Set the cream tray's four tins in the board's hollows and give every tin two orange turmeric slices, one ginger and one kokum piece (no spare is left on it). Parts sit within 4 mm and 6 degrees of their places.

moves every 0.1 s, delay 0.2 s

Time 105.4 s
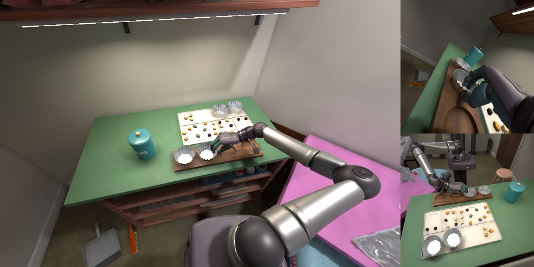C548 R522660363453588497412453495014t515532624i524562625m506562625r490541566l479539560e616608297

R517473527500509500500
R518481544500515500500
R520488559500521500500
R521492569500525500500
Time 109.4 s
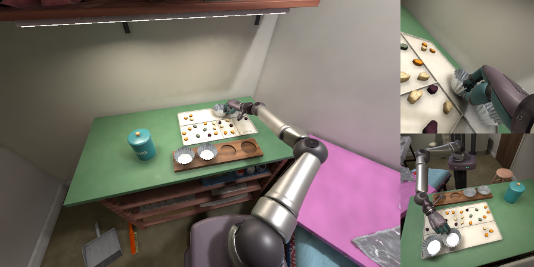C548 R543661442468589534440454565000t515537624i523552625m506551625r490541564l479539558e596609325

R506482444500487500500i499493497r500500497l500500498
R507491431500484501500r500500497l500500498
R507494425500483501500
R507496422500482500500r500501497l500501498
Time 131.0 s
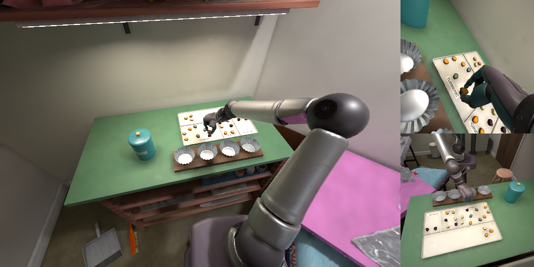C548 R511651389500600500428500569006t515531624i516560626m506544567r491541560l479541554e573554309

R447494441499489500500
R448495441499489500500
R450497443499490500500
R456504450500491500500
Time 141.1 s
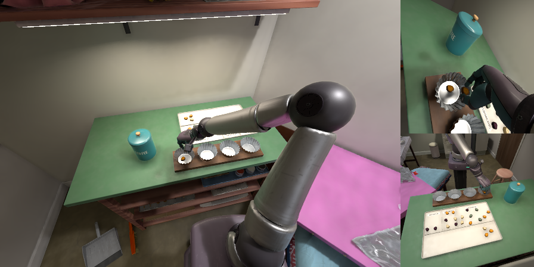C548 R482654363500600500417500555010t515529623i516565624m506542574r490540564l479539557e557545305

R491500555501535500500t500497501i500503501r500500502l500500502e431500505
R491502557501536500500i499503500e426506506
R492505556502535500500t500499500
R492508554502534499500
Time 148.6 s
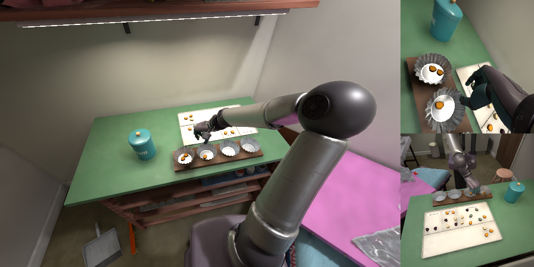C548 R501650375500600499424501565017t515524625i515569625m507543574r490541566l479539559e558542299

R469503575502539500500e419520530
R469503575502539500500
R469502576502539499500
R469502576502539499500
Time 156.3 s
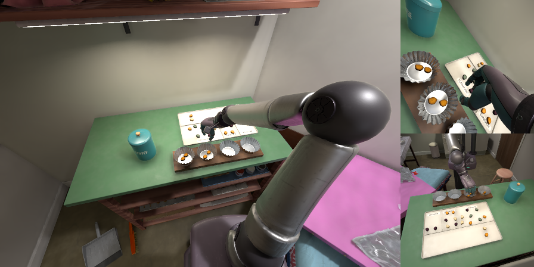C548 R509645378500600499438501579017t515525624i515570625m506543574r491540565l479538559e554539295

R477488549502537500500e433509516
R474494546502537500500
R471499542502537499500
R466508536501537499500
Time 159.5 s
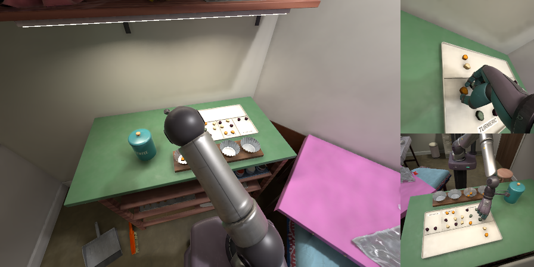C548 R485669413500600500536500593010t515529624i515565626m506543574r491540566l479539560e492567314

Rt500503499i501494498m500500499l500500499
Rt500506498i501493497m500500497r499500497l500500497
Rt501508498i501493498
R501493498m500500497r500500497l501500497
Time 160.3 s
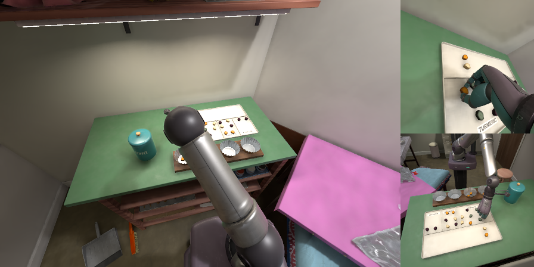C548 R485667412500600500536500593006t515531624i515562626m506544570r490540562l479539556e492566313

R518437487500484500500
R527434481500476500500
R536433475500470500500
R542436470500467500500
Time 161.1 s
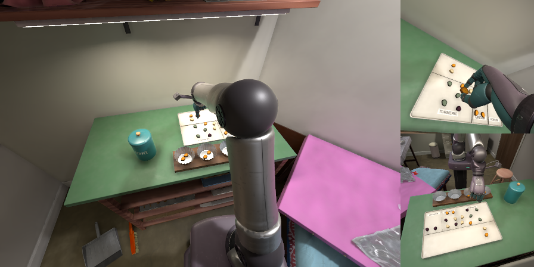C548 R499631403500600499494501600006t515532624i515561626m506544567r490541559l479541554e524540298

R560500456500467500500
R560521457500466500500
R556538460500466501500
R551550464500467501500
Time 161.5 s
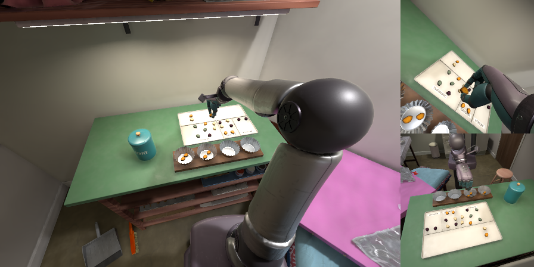C548 R517622390501600500459501591006t515532624i515561626m506544567r490541559l479541554e543534286

R545557468500469501500
R538559472500472501500
R527556479500479501500
R517550486501486501500
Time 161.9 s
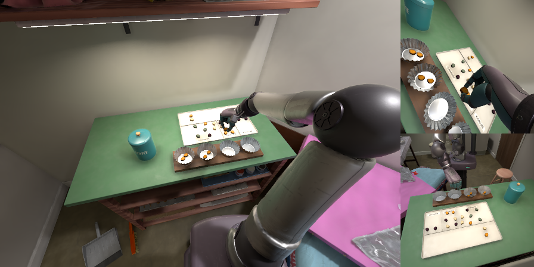C548 R534637378501600500429501570006t515532624i515561626m506544567r490541559l479541554e557537287

R508543492
R504537496
R501531498
R501526499
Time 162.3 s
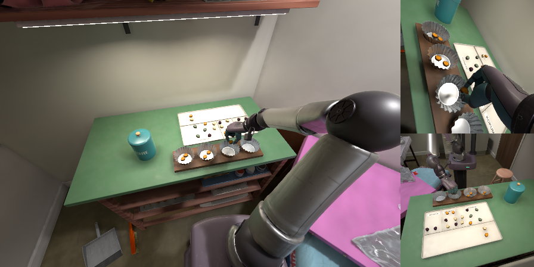C548 R541654373500600500417500555006t515532624i515561626m506544567r490541559l479541554e570544295

R500521499
R500516499
R500511499
R500507499t501504499i501496499
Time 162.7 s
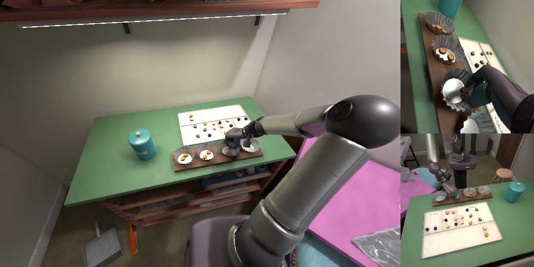C548 R542663373500600500416500555006t515532624i515561626m506544567r490541559l479541554e575549299

Rt500501500i500499500
Rt500498500i500502500
R500500499t500496500i500504500
hold
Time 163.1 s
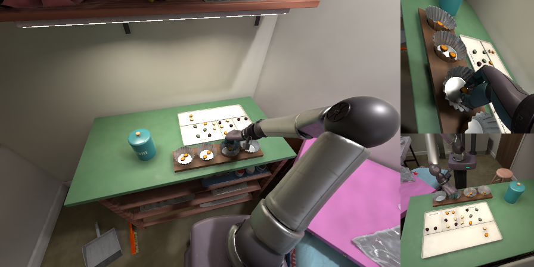C548 R542666373500600500416500555006t515531624i516562626m506544567r490541559l479541554e576550301

Ri499503500
Rm500500502r500500502l500500502
hold
Rm500500502
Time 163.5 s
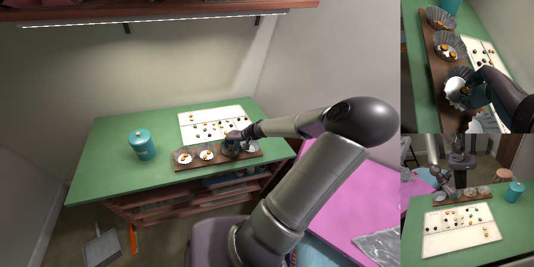C548 R542667373500600500416500555012t515527624i515566626m506544567r490541559l479541554e576550301

Rm500500502r500500501l500499501
hold
hold
hold
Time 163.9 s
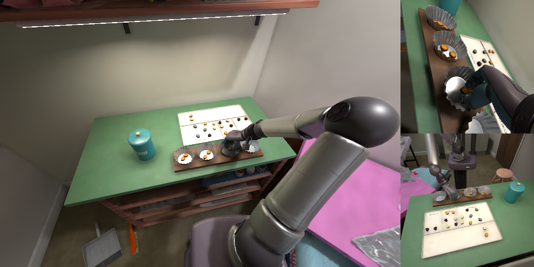C548 R542667373500600500416500555012t515527624i515567626m506543569r490541562l478540556e576550301

hold
R499500499
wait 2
R499487499
R500474500t500497500i500503499m500500501r500500501
R501461502500504500500m500500502r500500502l501500502
R502457506500509500500i500502500m500500502
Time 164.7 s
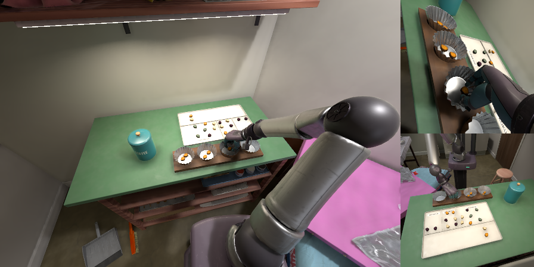C548 R541666373500600500416500555012t515527624i515567626m506543570r490541562l478540556e576550301

R503462512500517500500m500500502r500500502
R504471517500524500500t500499500m500500502r500500502l500500501
R506481522500531500500m500500502
R506488524500535500500
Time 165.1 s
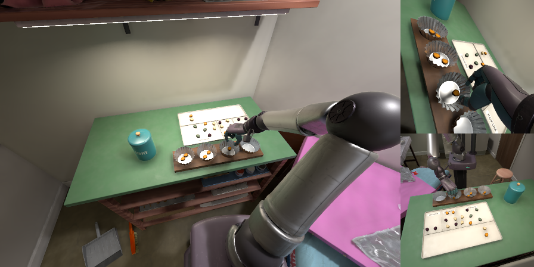C548 R542654375500600500421500562017t515525624i515570625m507543572r490541564l479540558e569543294

R507493526500537500500l500500501
R507496527500538500500
R507498527500538499500
R507498527501538499500
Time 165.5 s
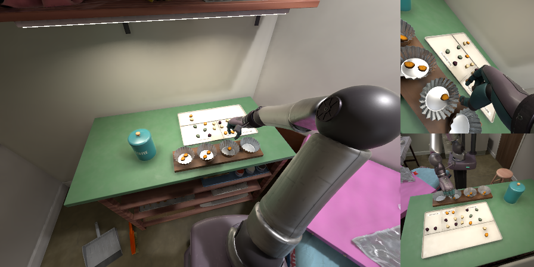C548 R544649382500600499449500586017t515524624i515570625m507543573r490541565l479539559e561540293

R507498526501538499500m500500501
R507499527501538500500e439506519
R507501527501537500500e434512522
R507504526501536499500e430518524
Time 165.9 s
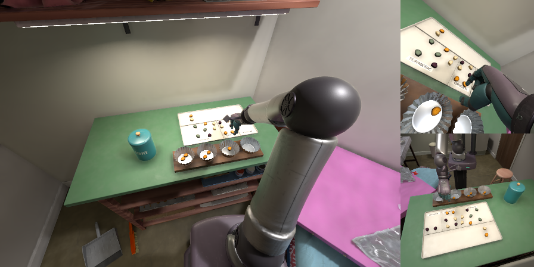C548 R546649391500600499489501599017t515524624i515570625m507543574r490541566l478539560e546539298

R506508524501534499500e429525526
R506512522501531499500e432531527
R505519517501525499500e445533526
R503524512501517499500
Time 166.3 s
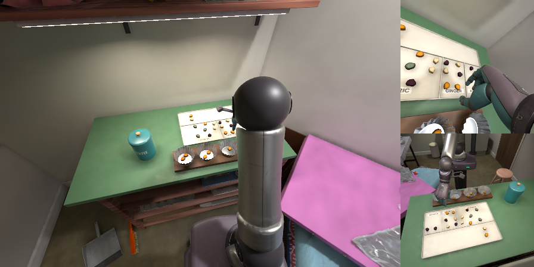C548 R548650400499600499529501596017t515524624i515570625m507543574r490541566l478539560e525544305

R502520506500510499500
R502512503
R502505500
hold
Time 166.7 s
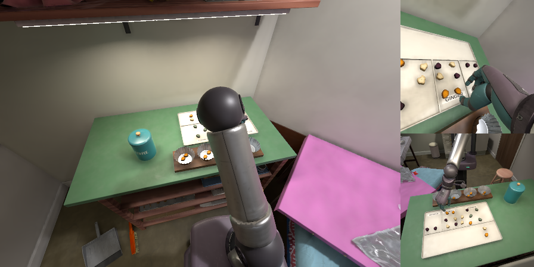C548 R549656404500600500549500587017t515524624i515570625m507543574r490541566l478539560e511553313

hold
hold
R502507501
R503515503
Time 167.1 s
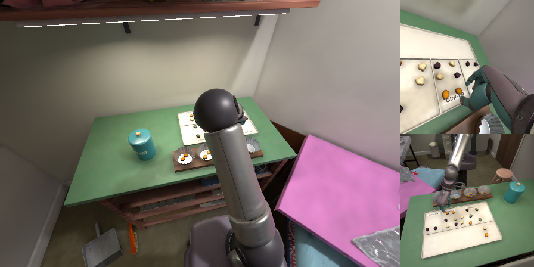C548 R550658405500600500551500586017t515524624i515570625m507543574r490541566l478539560e510554314

R503521504
R503522504
R503519502
R502516500t500504500i500495500
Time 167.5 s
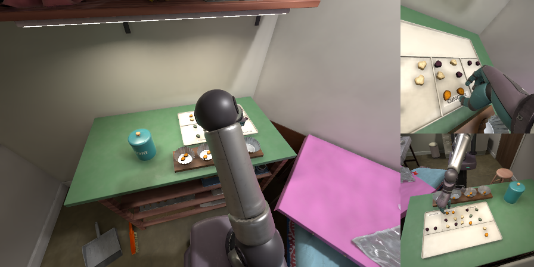C548 R550663406500600499551500586017t515524624i515570625m507543574r490541566l478539560e510556316

R502511499
R501508499t500504500i500494500
Rt500504500i501494500
Ri501494500
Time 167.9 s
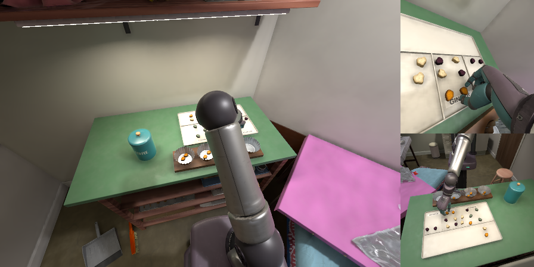C548 R551668406500600499551500586012t515527624i515566626m507543574r490541566l478539560e511559319

Rt500504500i501494500
Rt500502500i500496499
R500501498500500500500t501505499i501493498m500500497r500500498l501500498
Rr500500497
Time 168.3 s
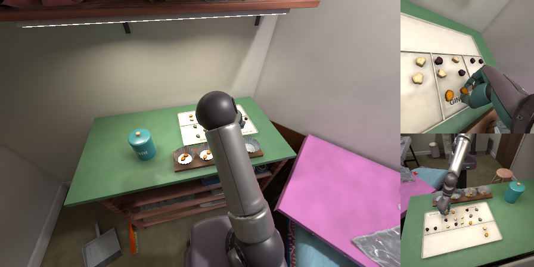C548 R551669407500600500551500586008t515529625i515562626m507543574r490541566l478539560e511560320

R500501498t500507498i501491498m500500497l501500497
R500494498m500500497r500500497
R500483498m500500497r500500497l500500498
R500468499t501506499m500500497l500500498
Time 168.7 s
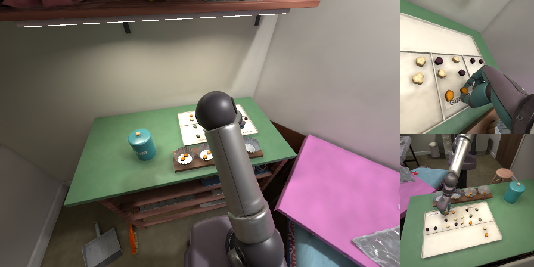C548 R551669407501600500551500586006t515531624i515561626m507543571r490541563l479540557e511560320

R500457499500499500500
R499451495500496500500i501494498m500501498r499501498l500501498
R498449490500490500500
R496452482500482501500
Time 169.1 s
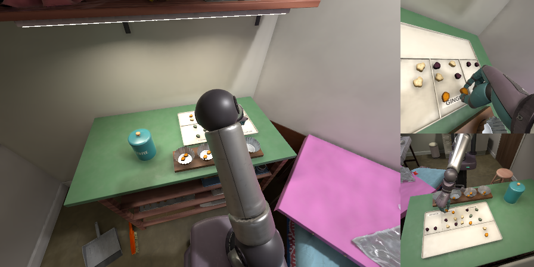C548 R550659406500600500551500586006t515530625i516560626m507543568r490541560l479540555e511556316

R494460476500474501500
R492468471500468501500
R491474468500464500500
R490478467500462500500
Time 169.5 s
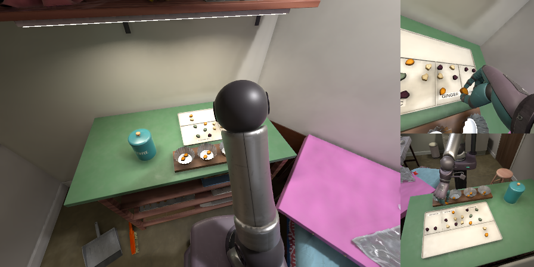C548 R549646402500600500536500593007t515530625i516560626m507544567r490541559l478541554e520545305

R489481466501462500500
R488486466501462500500
R488491466501462500500
R488496466500461501500
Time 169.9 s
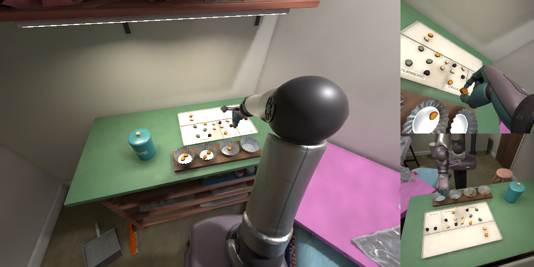C548 R545638390500600499491501600007t515530625i516560626m507544567r490541559l478541554e539537293

R488501466500461501500e520499488
R488506465500461501500
R488510464500462501500
R489517465500464501500
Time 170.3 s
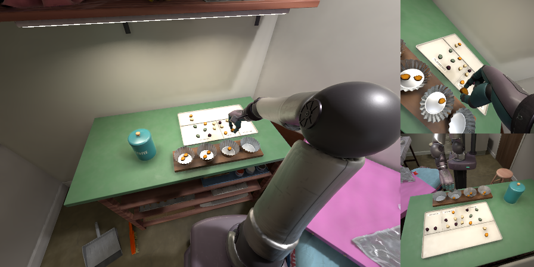C548 R541637380501600500451501587007t515530625i516560626m507544567r490541559l478541554e549535286

R490525468500467501500
R492532475500473501500
R495538482500481501500
R497540489500489501500
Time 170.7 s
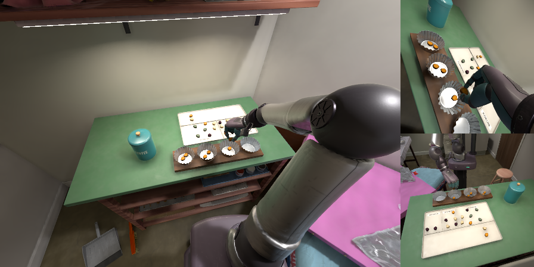C548 R538643369501600500421500561007t515530625i516560626m507544567r490541559l478541554e554536286

R499538494500495500500
R499534497
R499530498
R500525499
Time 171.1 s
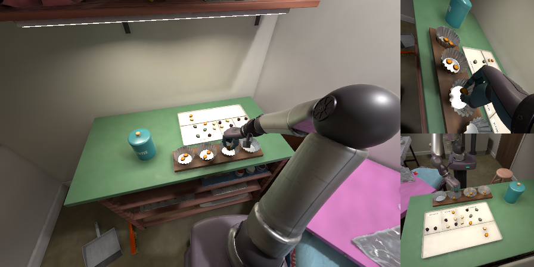C548 R537656366500600500414500551007t515530625i516560626m507544567r490541559l478541554e561540293

R500520499
R500515499
R500510499
R501506499t501503499i500497499
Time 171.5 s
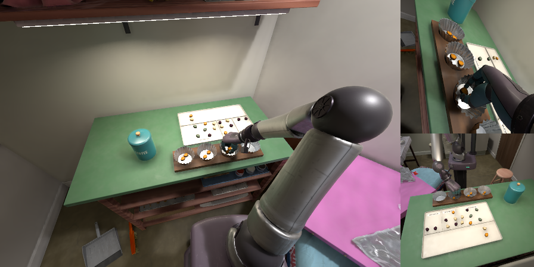C548 R537663365500600500414500550007t515530625i516560626m507544567r490541559l478541554e565544299

Rt499500500i500499500
Rt500498500i500502500
Rt500496500i500504500
Rt500495500i499507500m500500502r500500502l500500501
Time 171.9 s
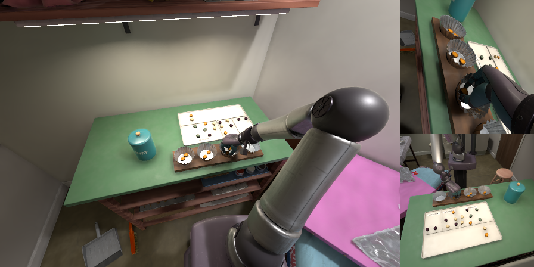C548 R537666365500600500414500550008t515529625i515560626m507544567r490541559l478541554e567545300

Rt500497500r500499504l500500503
Rt500501500r500499505
Rm499500502r500499504
Ri500500499r500500502l500500502
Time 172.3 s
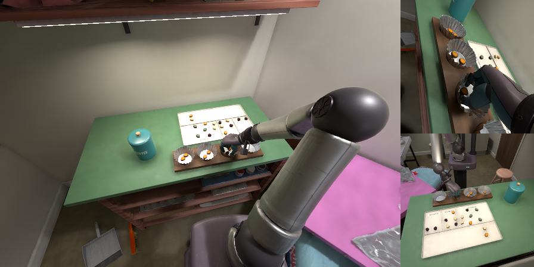C548 R537666365500600500414500550016t515525625i515567626m507544569r490541562l478541556e567545300

Rm500500502r500500502
Rm500500502
Rm500500502
Rm500500502l501499501
Rm500500502
R500498499
R500488499m500499501l500499501
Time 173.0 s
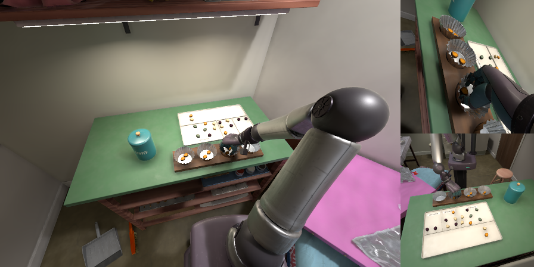C548 R537666365500600500414500550014t515527625i515567625m506544573r490540566l478540559e567545300

R499475500t500497500i500502501
R498462502m500500501
R494456507501500499500i500502500
R485462519503500499500
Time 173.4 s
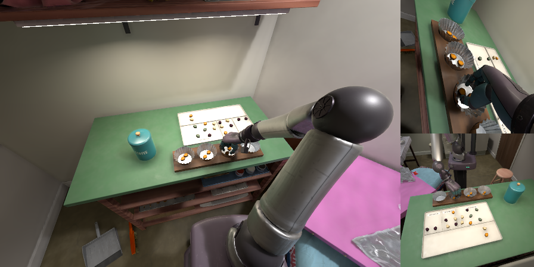C548 R537663365500600500414500550014t515526625i515568625m506543574r490540566l478539560e565544298

R475472532504500498500
R465484546506501497500
R459494555507501496500
R454499561508501495500
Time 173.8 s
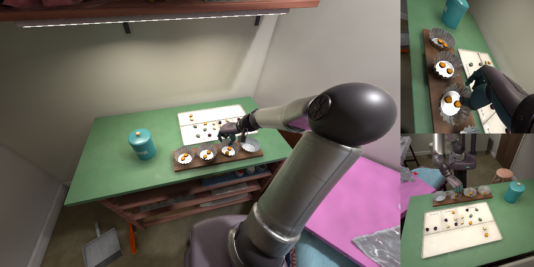C548 R532650373502600503414500550018t515524625i515570625m506544574r490540566l478539560e559540294

R453502563509501495500
R452503563509502495500
R452503563509502495500
R452503563509501495500e459524539
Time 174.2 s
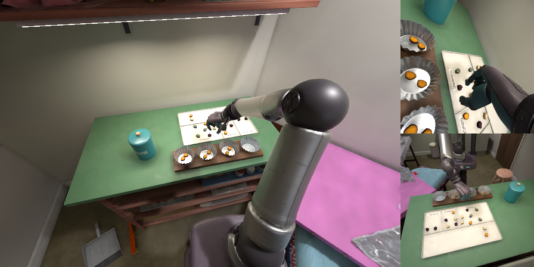C548 R519650390507599510414501551018t515524625i515570625m506544575r490540566l478539560e553544305

R452503564510501495500
R452503564510501495500
R453504563510501495500
R455506560509501495500
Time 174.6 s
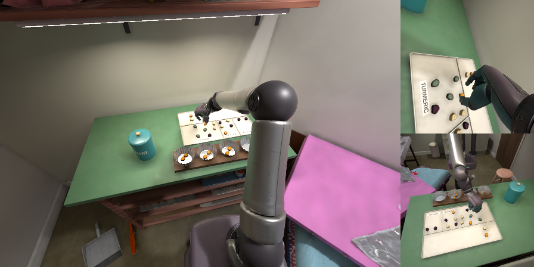C548 R504651411512597519415501553018t515524625i515570625m506544575r490540566l478539560e541552318

R459510555508501495500
R468515543507501496500
R478519530
R489515516
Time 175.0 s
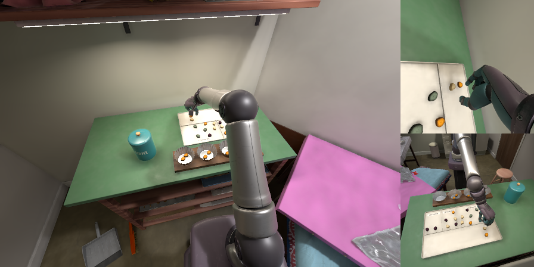C548 R488654433518594528416500554018t515524625i515570625m506544575r490540566l478539560e527564328

hold
hold
hold
hold
